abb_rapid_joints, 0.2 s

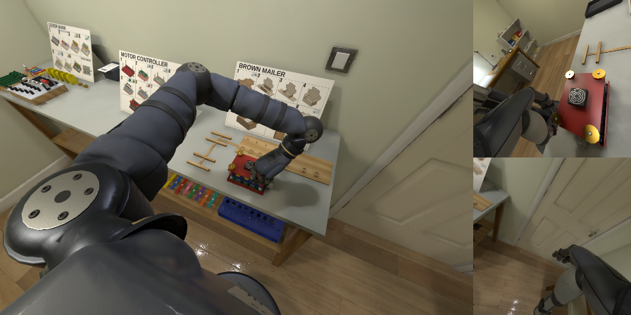R joints -8 66 54 126 80 -105 16, 356 -452 331, 0 0 -100, 100 0 0, 96, tips 15 -12 123, 21 106 124, 4 106 125, -13 107 122, -28 104 102. L joints 89 31 -109 94 106 -101 -149, 432 186 96, 2 -1 -100, 85 -52 3, 20, tips 9 -33 122, 24 -68 125, 6 -68 125, -10 -40 62, -21 -39 57. Torso joints 727. Base. Head 38 50. Camera 108 47 614, 50 40 -77, 62 -78 0
T_ROB_R: MoveAbsJ [-7.9,65.9,54.2,126.2,80.1,-105.2,16.4], vmax, fine, tool0;
T_ROB_R: g_MoveTo 96.0;
T_ROB_R: Set_thumb [14.9,-12.0,123.1];
T_ROB_R: Set_index [21.1,105.6,124.2];
T_ROB_R: Set_middle [3.9,106.2,125.3];
T_ROB_R: Set_ring [-12.6,106.7,121.6];
T_ROB_R: Set_little [-28.2,104.4,102.2];
T_ROB_L: MoveAbsJ [88.9,30.6,-108.7,93.9,106.3,-101.2,-148.7], vmax, fine, tool0;
T_ROB_L: g_MoveTo 19.7;
T_ROB_L: Set_thumb [8.7,-33.4,122.1];
T_ROB_L: Set_index [23.9,-67.8,125.3];
T_ROB_L: Set_middle [6.3,-68.2,124.9];
T_ROB_L: Set_ring [-9.9,-40.5,62.0];
T_ROB_L: Set_little [-21.0,-39.4,56.9];
Set_torso [727.4];
Set_base [0.0,0.0,0.0];
Set_head [38.4,50.4];

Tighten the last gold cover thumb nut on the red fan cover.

T_ROB_R: MoveAbsJ [-7.8,65.8,54.5,126.3,80.2,-105.4,16.4], vmax, fine, tool0;
T_ROB_L: MoveAbsJ [88.7,30.7,-108.8,94.0,106.1,-100.7,-148.3], vmax, fine, tool0;
T_ROB_L: g_MoveTo 39.4;
T_ROB_L: Set_thumb [19.7,-14.4,125.1];
T_ROB_L: Set_index [23.9,-69.8,125.3];
T_ROB_L: Set_middle [6.2,-71.2,125.7];
T_ROB_L: Set_ring [-9.9,-40.4,64.0];
T_ROB_L: Set_little [-20.7,-39.4,58.2];
Set_head [38.2,50.4];
